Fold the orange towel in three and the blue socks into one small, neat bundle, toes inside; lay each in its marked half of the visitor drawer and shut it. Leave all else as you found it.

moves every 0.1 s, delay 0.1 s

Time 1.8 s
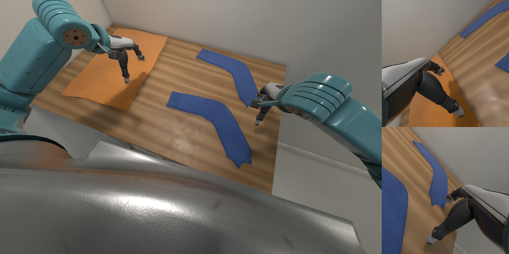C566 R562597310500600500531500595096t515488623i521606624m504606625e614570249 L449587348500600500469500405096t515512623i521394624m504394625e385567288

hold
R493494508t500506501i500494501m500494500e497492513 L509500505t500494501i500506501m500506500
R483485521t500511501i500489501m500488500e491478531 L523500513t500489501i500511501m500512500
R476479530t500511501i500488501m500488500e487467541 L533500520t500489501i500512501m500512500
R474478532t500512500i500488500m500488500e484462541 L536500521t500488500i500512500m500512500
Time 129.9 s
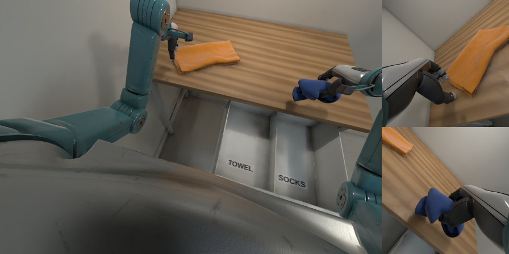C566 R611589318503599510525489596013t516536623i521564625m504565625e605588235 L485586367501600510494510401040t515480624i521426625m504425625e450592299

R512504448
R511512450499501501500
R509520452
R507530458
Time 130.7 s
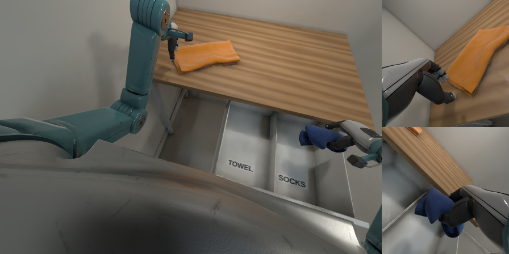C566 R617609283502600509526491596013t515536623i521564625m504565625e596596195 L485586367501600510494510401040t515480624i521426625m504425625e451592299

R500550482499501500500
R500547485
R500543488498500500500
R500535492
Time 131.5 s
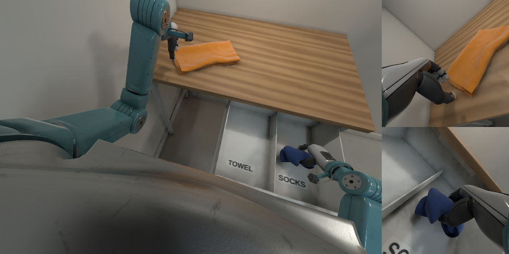C566 R617641274501600504526496596013t515536623i521563625m504565625e582599184 L485586367500600510494510401040t515480624i521426625m504425625e451592299

R500520500497500501500
R500513500
R500505500499500500500
hold
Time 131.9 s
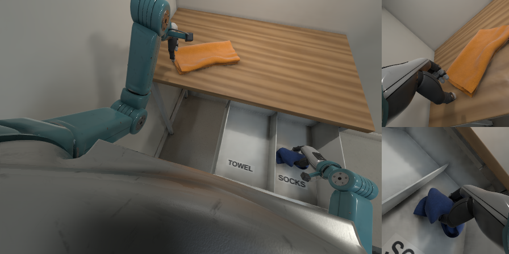C566 R617648274500600500526500596013t515536623i521563625m504565625e581600186 L485586367500600510494510401040t515480624i521426625m504425625e450592299

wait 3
Rt501503499i500499500m500502500
Rt500482502i500516502m500516501
Rt500468502i500527501m500521501
Rt500468500i500526499m501521499
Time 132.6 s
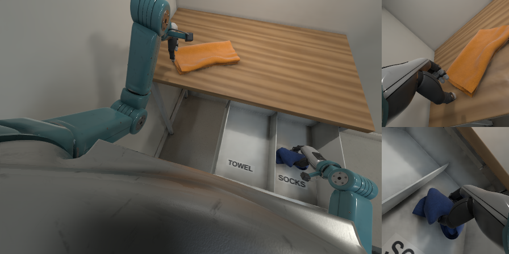C566 R617648274500600500526500597031t516527624i521572626m504574626e581600187 L485586367500600510494510401040t515480624i521426625m504425625e450592299

Ri500515499m500514499
Rt500492499i500505499m500507499
Rt499499500
Ri500499500
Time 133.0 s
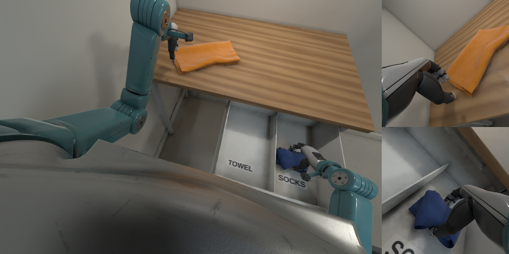C566 R617648274500600500526500597076t515502624i521592625m504592625e581600187 L485586367500600510494510401040t515480624i521426625m504425625e450592299

Rt500501500
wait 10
R500483500
R499466500
R498458502
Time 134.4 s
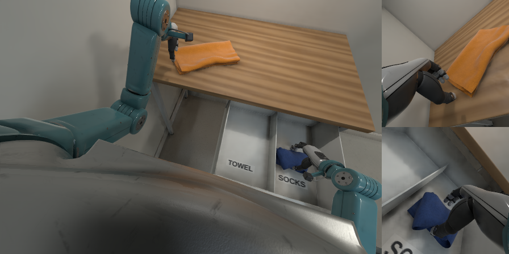C566 R617644274500600500526500596075t515502624i521592625m504592625e582600186 L485586367500600510494510401040t515480624i521426625m504425625e450592299

R497459506500500500500t500503500i500497500m500497500
R493456513502499499500t500505500i500492500m500491500
R489453519503498499500t500505500i500495500m500495500e513502518
R485453523504498499500t500505500i500495500m500495500
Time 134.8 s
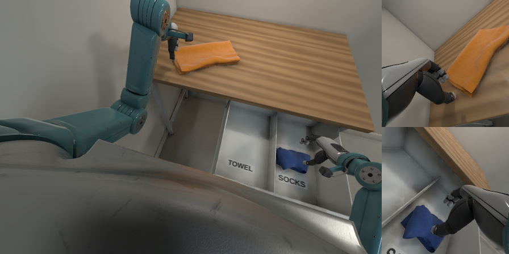C566 R615625278501600502525498597066t515505624i521587625m504587625e587598188 L485586367500600510494510401040t515480624i521426625m504425625e450592299

R484455526504498499500t500505500i500496500m500496500
R482457527504497499500t500501500i499500500m501500500
R479459529504497499500t500505500i500497500m500498500 L499500500t500503500i500498500m500498500e493499503
R474465531503496499500t500502500i500499500 L498501501t500508500i500493500m500493500e490498504
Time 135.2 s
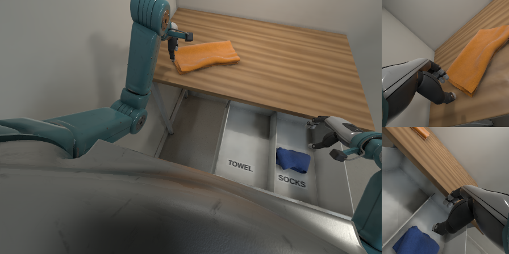C566 R608606289503600508522492597059t515509624i521584625m504584625e594598200 L485586367500600510494510401040t515480624i521425625m504425625e450592299

R468472534502496499500t500505500i500496500 L497501502499499500500e491497504
R463481535501495500500t500512499i500492499m500495499 L497502502e492496504
R460488535499494501500t499500500i500500499m500499500 L496502502498498500500e492497504
R458493535498494501500t500497500i500503500 L496502502498498500500e492497505
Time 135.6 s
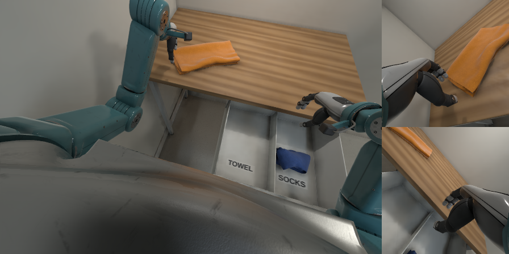C566 R594596304503599510515490598046t515518624i521577625m504580625e598598219 L483587368500600509495509401054t514487625i521419625m504419625e447591301

R457496535498494501500 L496502503498498500500e492497504
R457497534499494500500t500497500m500501500 L496502502e492497504
R457496534499494500500 L495501502499498499500e492497503
R457496534499495501500 L495502503498498499500e494497503
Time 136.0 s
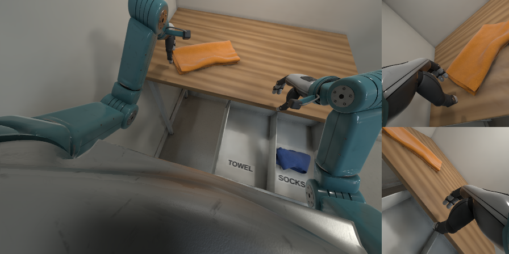C566 R576594318503600507507493599054t515513624i521582625m504581625e592596239 L482587369500600506498506400054t514488625i521419625m504418625e443589303

R456496535499495501500 L495502503498498500500
R456497535499494501500e486484536 L495502502499498500500
R457496535499494500500e497475535 L495502502499498500500
R458497534498494500500e501470535 L496502502498498500500
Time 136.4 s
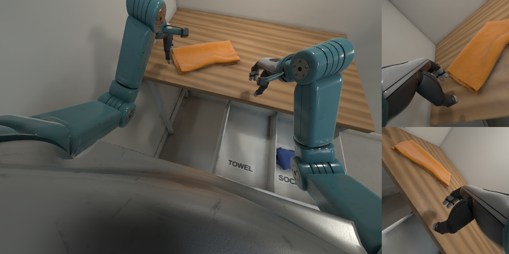C566 R558592333501600504499496600055t515512624i521582625m504582625e584592255 L480588370500600504501504400054t514488625i521419625m504418625e442588304

R457497534498494501500e498467535 L496502503498498500500
R457497534499494501500e493467533 L496502503
R457496535499495502500e481471531 L495502502499498500500
R458496535499495502500 L495502502498498500500
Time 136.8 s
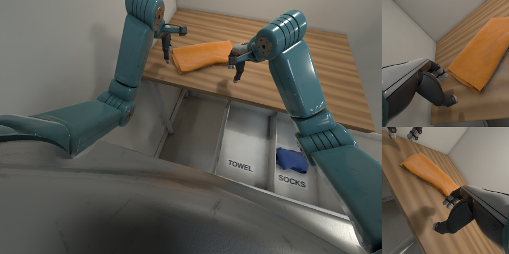C566 R540591348502600501491499600055t515512624i521582625m504582625e583578271 L478589371500600502503502400054t514488625i521419625m504418625e441588304

R460497532499495501500 L495502502
R474498520500496501500 L497501501499499500500
hold
L501500500
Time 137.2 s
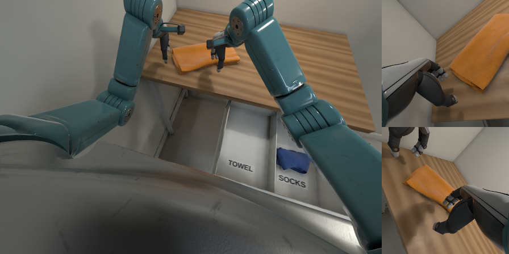C566 R527589359501600500485501599055t515512624i521582625m504582625e571569280 L476590371500600500505500400054t514488625i521419625m504418625e441588305

hold
hold
B500496505
R500500500 B500484519
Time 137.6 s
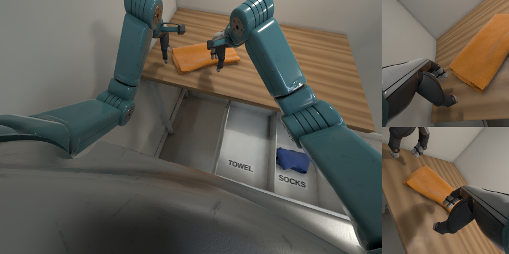C566 R527590359500600500485500599055t515512624i521582625m504582625e570569280 L476590371500600500505500400054t514488625i521419625m504418625e441588305

B501468536
B501456550
B502451556
B502454553
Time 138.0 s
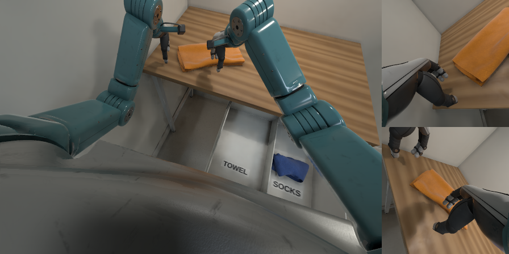C566 R527590359500600500485500599055t515512624i521582625m504582625e569569280 L476590371500600500505500400054t514488625i521419625m504418625e440588307

B501464542
B500479525
hold
hold
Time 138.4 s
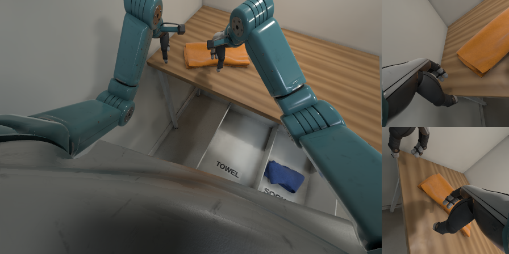C566 R526589359500600500485500599055t515512624i521582625m504582625e570569281 L476590371500600500505500400054t514488625i521419625m504418625e441588305

hold
hold
hold
hold
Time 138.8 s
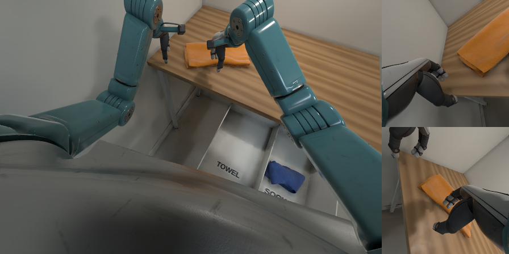C566 R526590359500600500485500599055t515512624i521582625m504582625e570569280 L476590371500600500505500400054t514488625i521419625m504418625e441588305

R520501512502497500500 L520500504502495500500
R540501523503495501500 L541500508504490501500e522489511
R551501529504494502500 L552501509505488501500e523481516
R549501529505494501500 L549501510505488501500e529481513
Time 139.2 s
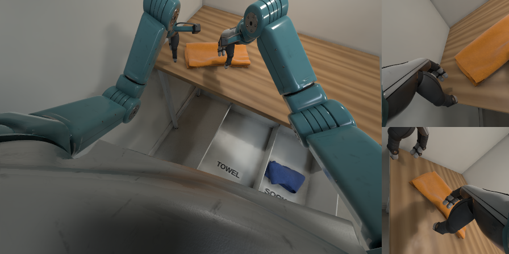C566 R535590363500600502481498598055t515512624i521582625m504582625e574568280 L485590373500600502512502401054t514488625i521419625m504418625e446586307

R547500528505494501500 L548501509505488501500e540482507
R546500526504494501500 L547500508504489501500
R530501517 L530500505503493500500
R510500506502499500500 L510500502
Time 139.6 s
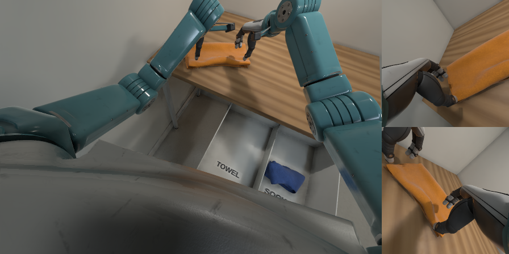C566 R556590376497600508472491596055t515512624i521582625m504582625e580562281 L506590377496600509531509405054t515488625i521419625m504418625e461577310

R499499501
hold
hold
hold
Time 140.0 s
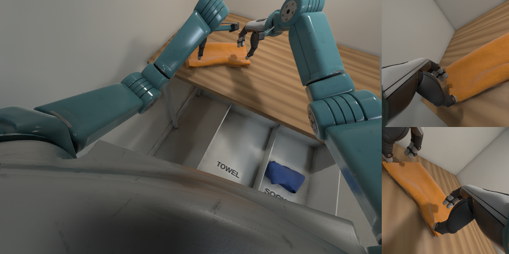C566 R557590377497599510471490595055t515512624i521582625m504582625e580561281 L507590378497600509532510406054t515488625i521419625m504418625e464576310

hold
R499500500
R499500500 L500500501
hold
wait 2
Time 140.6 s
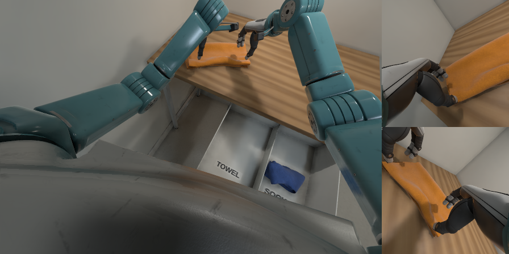C566 R557590377497599510471490595055t515512624i521582625m504582625e580561281 L507590378497600509531510406054t515488625i521419625m504418625e464576310

R501511500 L500511499501500500500
R502522500501500500500 L500522499
R502527501502500501500 L500528500502500501500
R502525501502500501500 L501525500502500501500
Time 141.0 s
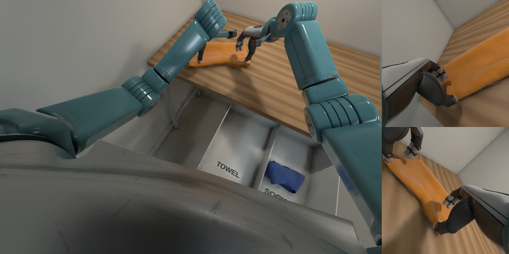C566 R558596377497599510471489595055t515512624i521582625m504582625e580563280 L507596378497599511531511406054t515488625i521419625m504418625e463579309

R502519501 L501518500
R501512501 L501511500
R500508500 L500508500
R500507500 L500508499
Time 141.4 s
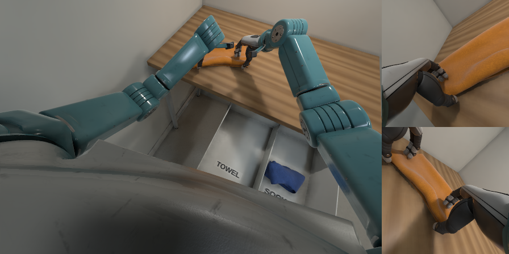C566 R558603377496599512472488595055t515512624i521582625m504582625e579566279 L508603378496599512531513406054t515488625i521419625m504418625e462582306

R500504500
L500502500
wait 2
R500502500 L500502500
R500503500i500499500 L500503500
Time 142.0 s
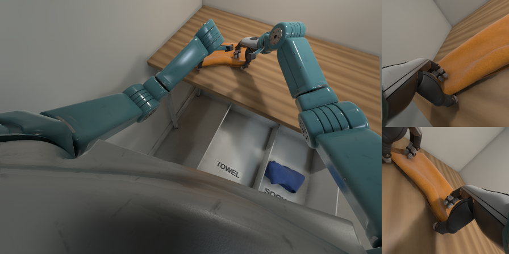C566 R558604378496599512472487595055t515512624i521582625m504582625e579567279 L508604378496599512531513406055t515488625i521418625m504418625e462583306

L500504500
R500503500m500500501 Lt501501500
R500504501 L499505501
Li500500501
Rt500501500 Lt501499500
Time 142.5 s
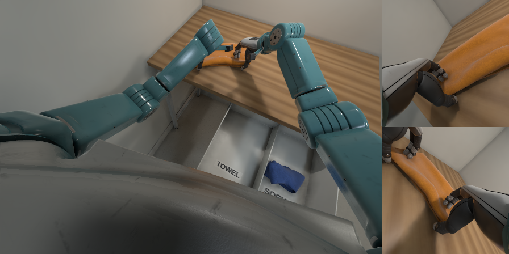C566 R558605378496599512472487595055t515512624i521582625m504582625e579567279 L508605378496599512531513406055t515488624i521418625m504418625e462583306

Rt501508500i500496500m500498499 Lt501492500i500504500m500502500
Rt501517498i500490499m500494499 Lt501483498i500510498m500505499
Rt502526495i500483498m500491498 Lt502474495i499516497m500508498
R500504500t501523495i500483498m500490499 Lt502478496i499515498m500509499
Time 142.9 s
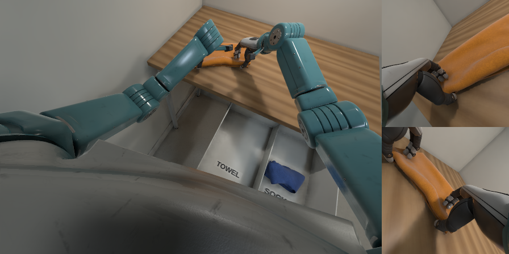C566 R558605378496599512472487595046t516519624i521579625m504580625e579567279 L508605378496599512531513406047t515483624i521421625m504419625e462583306

Rt499489502i500504501m500501501 L500504499t501491498i500509499
R501504499t498479504i500510502m500505502 L501505499t500501501i500505500m500504501
Rt498475503i500513501m500507502 Lt499505502i500503500m500503501
Rt500491500i500509500 Lt499505502i500502500
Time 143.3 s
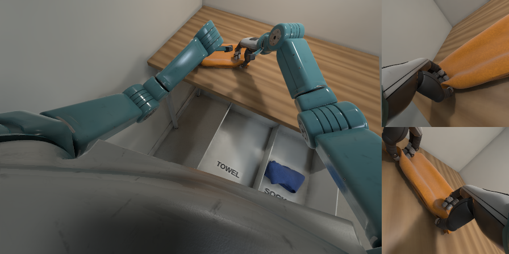C566 R558605378496599513471487595041t515520624i521575626m504576625e579567279 L507605378496599513531514406023t516467622i521431624m504428624e462583306

Rt500496500i500507500m500504501 L500506500t499504502
Ri500504500 Lt500503501i500501501m500502501
L500507499t500503501
R500505501t500504500i500496500m500496500 L500507500t500503500i501500500
R500505503m500495500 L500507501t500505500i501498500m500500501
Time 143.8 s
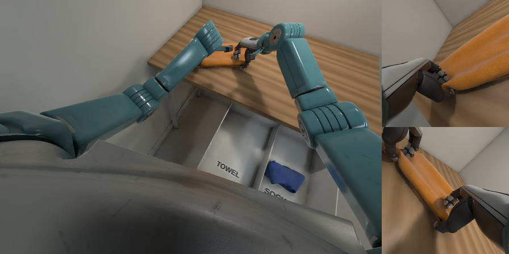C566 R558605378496599512471487595050t515515624i521582625m504579626e579567279 L507605379496599514531514406027t515471624i521431625m504428625e462583306

R499505504t500505500i500490500m500494500 L500507503i500499500m500501500
R499504504t500504500i500495500m500494500 L499507503t500504501
R500504503t500508500i500491500m500494500 L499506503t500499501i500502501m500504501
R500505503t500503500i500494500m500495500 L498506504
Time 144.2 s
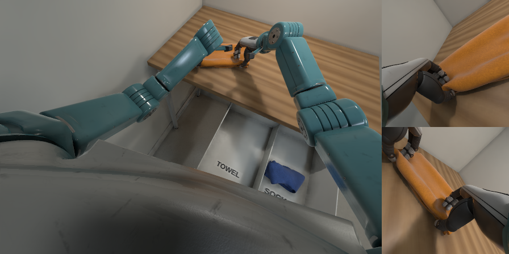C566 R558605379496599513472487595039t515520624i521575626m504573625e578566280 L507605379496599513531514406028t515475624i521433625m504431624e462583306

R499505504t500507500i500490500m500494500 L498506504t500496500i500503501m500503501
R499505504t500508500i500493500m500495500 L498506504t500495500i500503500m500504500
R500505503t500511500i500492500m500491500 L499506504t500495500i500504501m500504501
R500506503t500509500i500492499m500495500 L499506504t500495500i500504501
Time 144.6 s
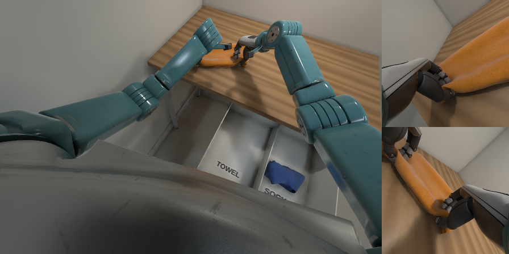C566 R557604381496599513472486595025t515528624i521568626m504567625e576565281 L507605381496599513531514406021t515473625i521438625m504436624e462582307

R499506503t500504500i500492499m500495500 L499506504t500494500i500504501m500503501
R499506503t500505500i500492500m500494500 L498507504t500493500i500505500m500504501
R500506503t500505500i500493500 L498507504t500492500i500506500m500504501
R500506503t500507499i500492499m500494500 L498507504t499496499i501506500m500504501
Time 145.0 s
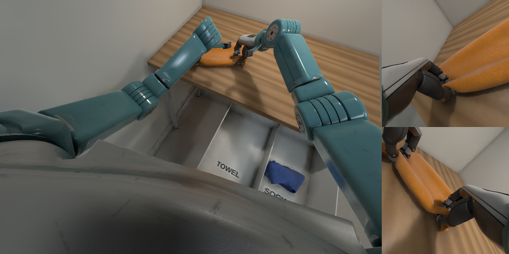C566 R557604382496599513471486595014t515532625i521561627m504561626e575563283 L506604382496599513531514406013t516470626i521444626m504441625e462581308

Rt500503499m500494500 L499507504i500506499m500505500
Ri500496499m500494500 L499507503i500507498m500505500
Rt500508498i500494498m500497499 Li500502499m500505500
R501507500t501519495i499488496m501495497 L500506500t500492498m500499500
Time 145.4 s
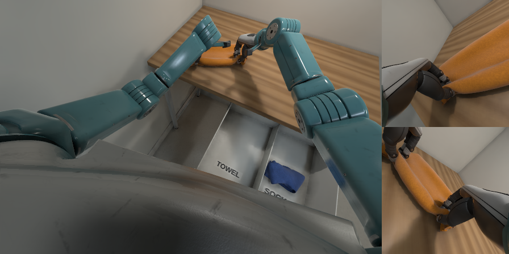C566 R556604383496599513472486595011t515532625i521558626m504557627e574562283 L506604383496599513531514406010t515473626i521449626m504446625e462581308

Rt502528490i499483493m501492495 Lt501482495i499507497m500502498
R501506500t503529488i499481492m501491495 Lt502473491i498514494m501505497
Rm500490496 Lt503468488i498519492m501508497
Rm500491496
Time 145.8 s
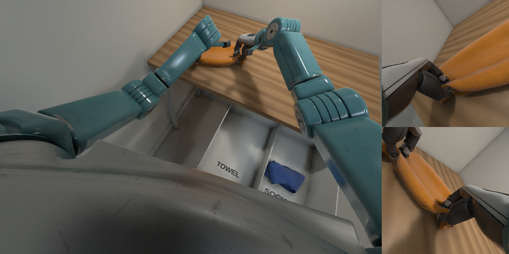C566 R557604383496599513472487595005t517537625i523556626m504557625e574561283 L506604383496599513531513406006t515468625i520449625m504447624e462581308

hold
Rm501491496 Lt504470488i499518491m500507497
hold
L500506500i498518491
hold
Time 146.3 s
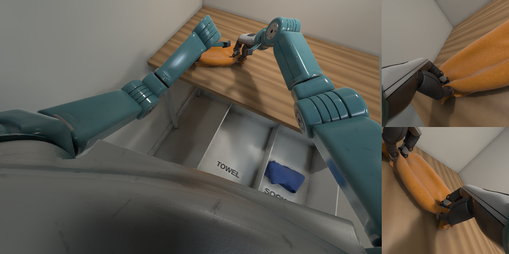C566 R557604383496599513472487595004t518537625i527555626m504557625e574561283 L506604383496599513531514406004t515468625i521450625m504448624e462581308

R500505500 L500504500
R500498501 L500498501
R500491502 L501491503
R499486503 L501485503
R499484503 L500484503
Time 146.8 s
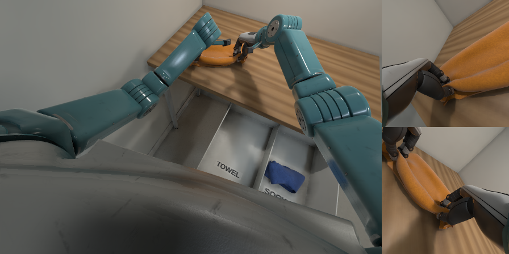C566 R557602383496599512472488595004t518537625i527555626m505557625e574560284 L506602383496599512531513406003t516468625i522450625m504449624e462580308

R500490501 L500490502
L500497501
R501500500
hold
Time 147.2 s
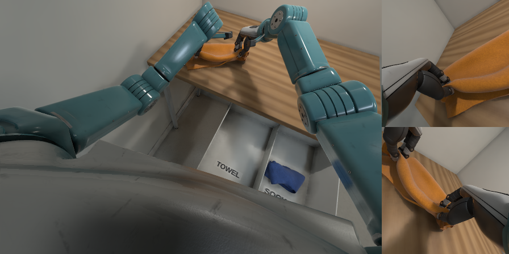C566 R556598384496599512472488595004t518537625i527554626m505557625e574558284 L506598384496599512531513406003t516468625i522450625m504449624e463578309

hold
hold
L500504499
L500508498501500500500
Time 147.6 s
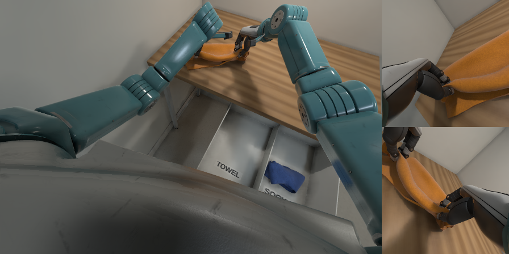C566 R557598384496599512472488595004t518537625i527554626m505557625e573558284 L506598384496599512531513406003t516468625i522450625m504449624e463578309

L501511498
L501510498501500500500i497518492
L501506497t501482494i498506497m500497500
L501503497t500504499i500485501m500481502
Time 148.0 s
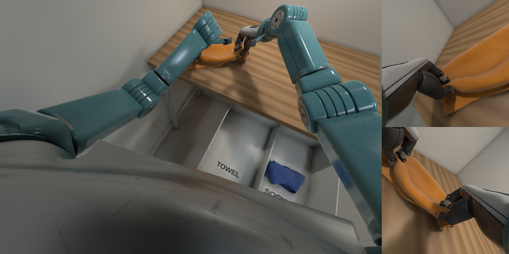C566 R557598384496599512472488595004t518537625i527554626m505557625e573558284 L506602383496599513531514406003t515468625i521450626m504449624e462580308

L501501497501500501500t500519500i500472501m500477502
L502500496t500524500i500473500m500474501
L502500496i500479499
L501500496t500508499i500491498
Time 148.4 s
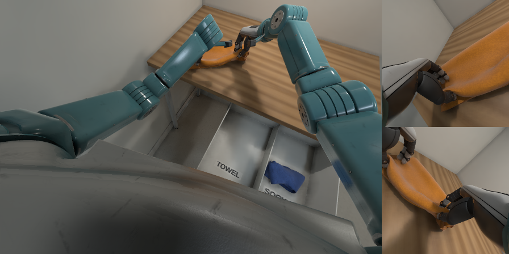C566 R557598384496599512472488595004t518537625i527554626m505557625e573558284 L507602381495599514531515406048t515485625i521423626m504422626e462581307

L501500496i500497499m500498499
L501500496t500499500
L502501496
L502501496501500500500
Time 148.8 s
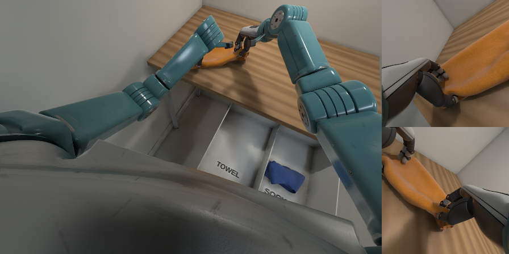C566 R557598384496599512472488595004t518537625i527554626m505557625e573558284 L507602380495599515531515406056t515489624i521418625m504418625e462582307

L501500496
L501500496
L501500497
L501500497
